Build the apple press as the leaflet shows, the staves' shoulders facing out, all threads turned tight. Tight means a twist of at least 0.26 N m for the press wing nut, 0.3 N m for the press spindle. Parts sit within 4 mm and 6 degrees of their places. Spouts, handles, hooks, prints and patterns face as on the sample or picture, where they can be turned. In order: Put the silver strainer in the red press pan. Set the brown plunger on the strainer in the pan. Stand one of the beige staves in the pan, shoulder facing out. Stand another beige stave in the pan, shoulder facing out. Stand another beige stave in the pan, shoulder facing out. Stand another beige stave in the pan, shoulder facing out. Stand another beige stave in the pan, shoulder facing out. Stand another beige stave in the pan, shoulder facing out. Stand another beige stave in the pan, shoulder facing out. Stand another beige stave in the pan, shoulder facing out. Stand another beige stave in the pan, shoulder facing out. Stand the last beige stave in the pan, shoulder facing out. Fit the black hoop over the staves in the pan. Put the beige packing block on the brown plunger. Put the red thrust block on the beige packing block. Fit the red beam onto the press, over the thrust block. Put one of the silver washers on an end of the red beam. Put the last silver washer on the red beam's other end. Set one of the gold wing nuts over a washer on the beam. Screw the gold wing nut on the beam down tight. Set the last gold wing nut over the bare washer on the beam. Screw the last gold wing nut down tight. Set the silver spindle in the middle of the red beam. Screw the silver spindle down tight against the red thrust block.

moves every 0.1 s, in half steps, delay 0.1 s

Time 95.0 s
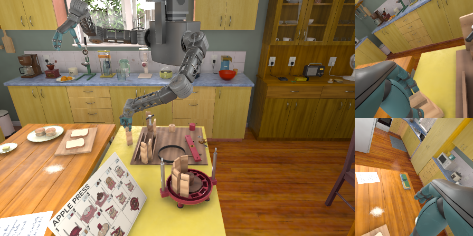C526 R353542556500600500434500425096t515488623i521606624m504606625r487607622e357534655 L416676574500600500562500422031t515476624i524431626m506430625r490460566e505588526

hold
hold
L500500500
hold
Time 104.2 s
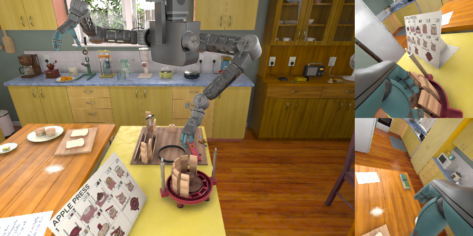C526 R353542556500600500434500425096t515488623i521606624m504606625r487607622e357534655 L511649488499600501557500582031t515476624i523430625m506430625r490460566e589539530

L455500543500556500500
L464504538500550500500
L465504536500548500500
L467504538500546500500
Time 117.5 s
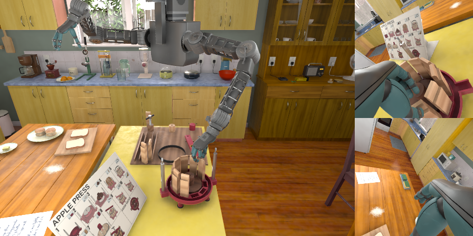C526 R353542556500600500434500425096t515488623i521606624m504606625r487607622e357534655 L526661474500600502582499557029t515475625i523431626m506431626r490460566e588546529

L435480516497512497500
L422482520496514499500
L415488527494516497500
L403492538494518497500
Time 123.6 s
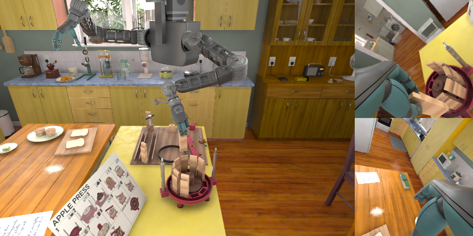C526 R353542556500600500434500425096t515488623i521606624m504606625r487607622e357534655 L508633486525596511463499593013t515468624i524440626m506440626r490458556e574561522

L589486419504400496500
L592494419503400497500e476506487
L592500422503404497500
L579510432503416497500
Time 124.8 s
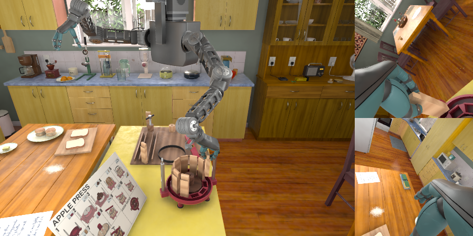C526 R353542556500600500434500425096t515488623i521606624m504606625r487607622e357534655 L535652459499594534400500499013t515468624i524440626m506440626r490458556e554574517

L493528498
L497512500
L500504500
hold
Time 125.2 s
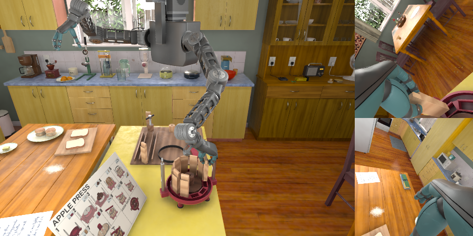C526 R353542556500600500434500425096t515488623i521606624m504606625r487607622e357534655 L534658459499594533400500500013t515468624i524440626m506440626r490458556e549577517

hold
L500518500500498500500
L503534500499496501500
L501536501
L503524500
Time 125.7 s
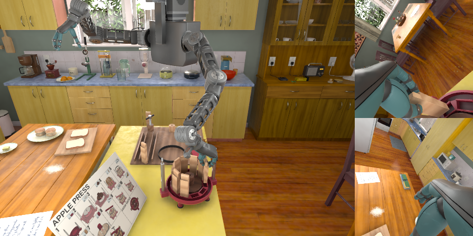C526 R353542556500600500434500425096t515488623i521606624m504606625r487607622e357534655 L534662459498594533400499498013t515468624i524440626m506440626r490458556e547579518

L501516499
L501512499
L500508497
L497504494
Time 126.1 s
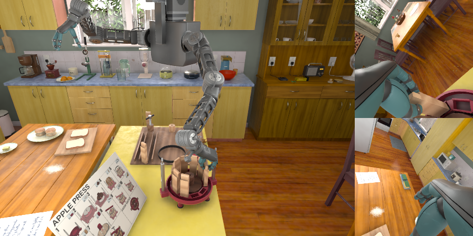C526 R353542556500600500434500425096t515488623i521606624m504606625r487607622e357534655 L534666459498595533400499498013t515468624i524440626m506440626r490458556e544581518

L500502492
hold
L500504500496500499500
L498506507492500500500
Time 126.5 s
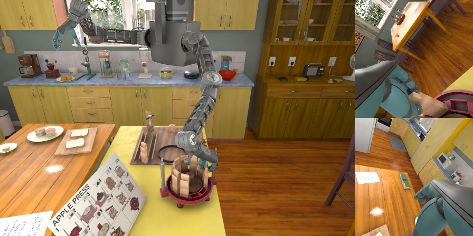C526 R353542556500600500434500425096t515488623i521606624m504606625r487607622e357534655 L534667458498595533400499498013t515468624i524440626m506440626r490458556e542581518

L501510513489500500500
L503512514489500500500
L500514514489498500500
L498512513490498501500e524496505
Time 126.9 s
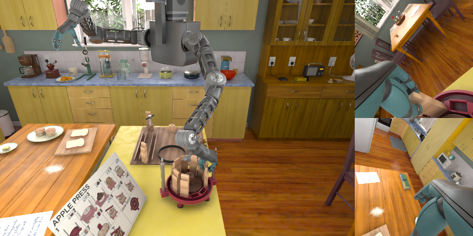C526 R353542556500600500434500425096t515488623i521606624m504606625r487607622e357534655 L534669460499597526400499498013t515468624i524440626m506440626r490458556e548582519

L500508508
L500502503
L499502501500500500500
hold
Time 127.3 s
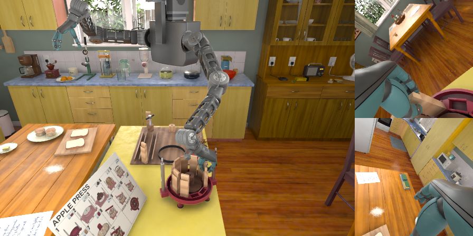C526 R353542556500600500434500425096t515488623i521606624m504606625r487607622e357534655 L534670461498598521400499497013t515468624i524441626m506440626r490458556e552581520

Lt501488497i499507498m500505498r500499500
Lt500496499i500502499m500502499
Lt500501500i500499500m500499500r500501500
Lt500503500i500497500m500497500r500501500
Lt500505500i500495500m500495500
hold
Lt500501500i500496500m500497500r500501503
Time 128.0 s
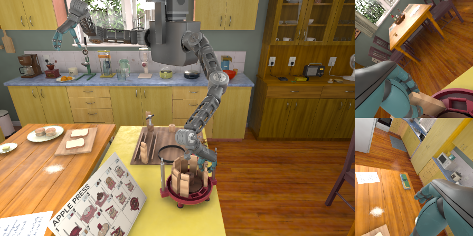C526 R353542556500600500434500425096t515488623i521606624m504606625r487607622e357534655 L534671462498598521400499497020t515472625i524437626m507437626r490458556e551581520

Li500498500r500501505
Lr500501505
L501494499t500499500r500501506
L500484497r500500505
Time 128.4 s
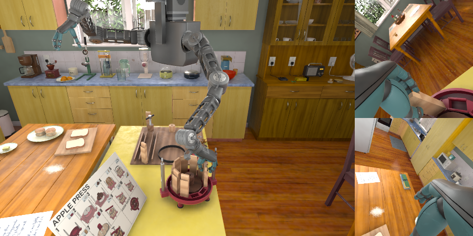C526 R353542556500600500434500425096t515488623i521606624m504606625r487607622e357534655 L534671462498598521400499497024t515473625i524434626m507434626r490459560e551581520

L500466494500502500500i500501500r500500504
L496454496500504500500t500504500i500497500m500496500
L484448504499514499500
L464448518497526500500
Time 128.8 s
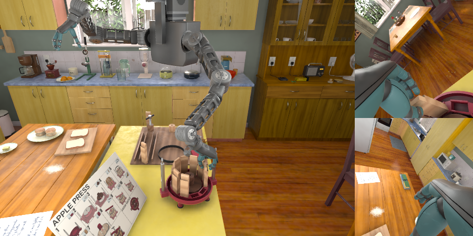C526 R353542556500600500434500425096t515488623i521606624m504606625r487607622e357534655 L534664461499598521400499499025t515473625i524433626m507433626r490460566e555578520

L440454539497544500500
L421464557496560501500
L406476569496572501500
L400484575494578503500e511490500
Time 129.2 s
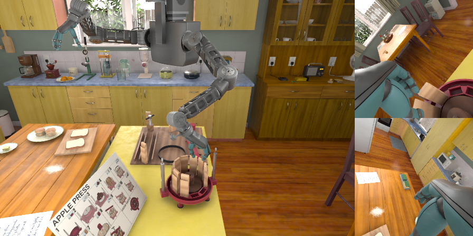C526 R353542556500600500434500425096t515488623i521606624m504606625r487607622e357534655 L522654468504598517404499529031t515476625i524431626m507430626r490460566e563574520

L396492576496580504500
L397498575497580506500
L398508576497580506500
L398516576497580506500
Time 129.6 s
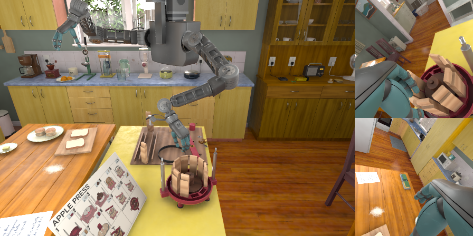C526 R353542556500600500434500425096t515488623i521606624m504606625r487607622e357534655 L501652484510599509437499578031t515476625i524431626m507430626r490460566e564573521

L398520576498578507500e482518501
L400522575500578508500e479514498
L400524572500580508500
L400524572500580508500
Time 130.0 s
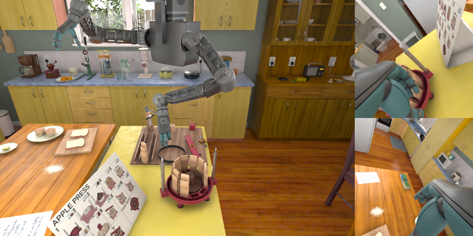C526 R353542556500600500434500425096t515488623i521606624m504606625r487607622e357534655 L479655500508600501492499600031t515476625i524431626m507430626r490460566e560577521

L404524571501576507500
L413526565503570506500e470514498
L424530554504560507500e469512497
L440532542503548506500
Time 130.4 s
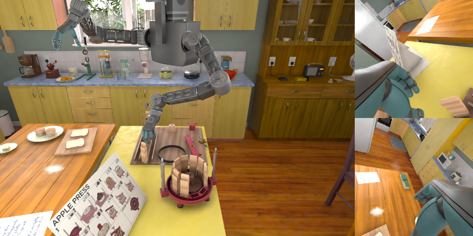C526 R353542556500600500434500425096t515488623i521606624m504606625r487607622e357534655 L458661515503600498547500588031t515476625i524431626m507430626r490460566e554581521

L464530523503530503500
L481522510501514501500
L494512503501504501500
L499504501
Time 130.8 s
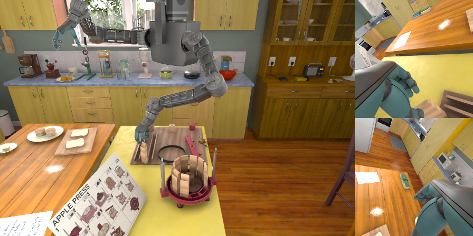C526 R353542556500600500434500425096t515488623i521606624m504606625r487607622e357534655 L449666521501600499567500574031t515476625i524431626m507430626r490460566e550584521

hold
L500500497500500500500
L501502499
L501510499
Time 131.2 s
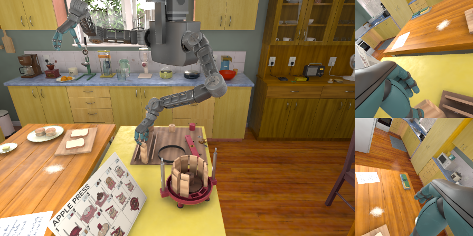C526 R353542556500600500434500425096t515488623i521606624m504606625r487607622e357534655 L449667522500600500568500574031t515476625i524431626m507430626r490460566e549584522

L503522497501498501500
L501538499501496501500
L503546497
L501538499
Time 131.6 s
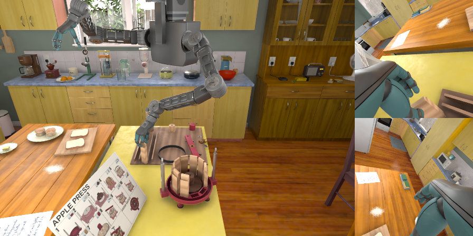C526 R353542556500600500434500425096t515488623i521606624m504606625r487607622e357534655 L449672521500600500567500575031t515476625i524431626m507430626r490460566e549586523

L500522500
L500508500
hold
hold
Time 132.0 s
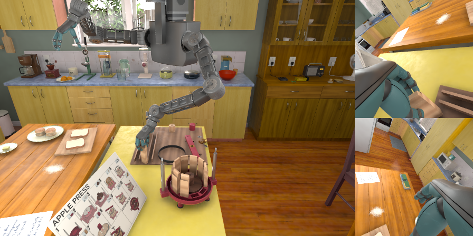C526 R353542556500600500434500425096t515488623i521606624m504606625r487607622e357534655 L449677521500600500566500575031t515476625i524431626m507430626r490460566e548589524

L500500500t500493500i500506500m500506500
hold
Lt500494500i500507500m500506500
Lt500495500i500507500m500506500
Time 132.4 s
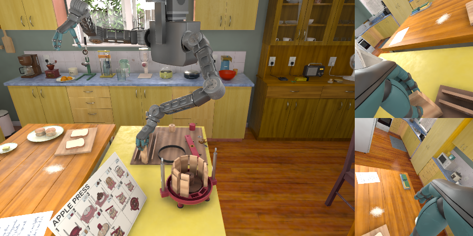C526 R353542556500600500434500425096t515488623i521606624m504606625r487607622e357534655 L450677521500600500566500575020t515471625i524436626m507435626r490460566e548589524

Lt500495500i500507500m500506500
Lt500500499i500502499m500506499
Lt501495498i499503498m500502498
Lt501488496i499505498m499503498r500500498
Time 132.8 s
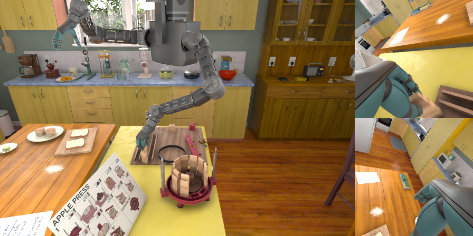C526 R353542556500600500434500425096t515488623i521606624m504606625r487607622e357534655 L449677521500600500566500575015t515471625i524440626m507440626r490460566e548589524

Lt502482495i498507498m499505498r500500497
Lm499506498r500500497
L500496500t502485496i498508497m500507497r500500497
L501490499i499509497r500500497
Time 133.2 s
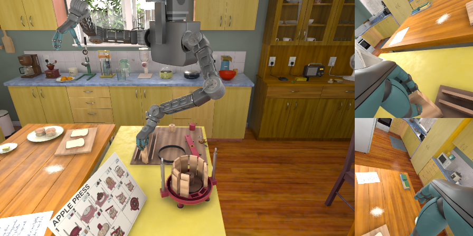C526 R353542556500600500434500425096t515488623i521606624m504606625r487607622e357534655 L450677521500600500566500575013t515467624i523440626m506439626r490460563e548589524

L507476490500494500500t501486496r500500497
L516458476499486499500e514476486
L529442455499476499500r500499497
L542434434499466496500
